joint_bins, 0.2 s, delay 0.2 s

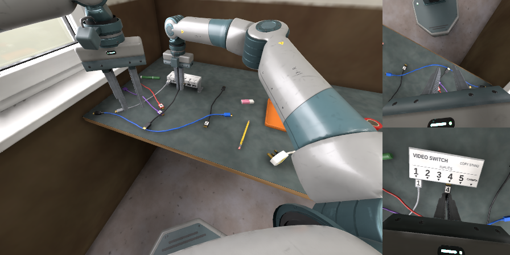R joints 101 17 -103 57 -76 88 -104, 768 -146 848, -1 0 -100, -61 -79 0, 7. L joints 109 23 -82 108 112 -99 88, 499 52 987, 0 0 -100, 0 100 0, 38. Torso joints 529. Camera 131 -21 1253, 64 -19 -74, -28 -96 0

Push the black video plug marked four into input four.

128 128 128 126 127 127 126 1 128 128 128 128 128 128 128 75 128
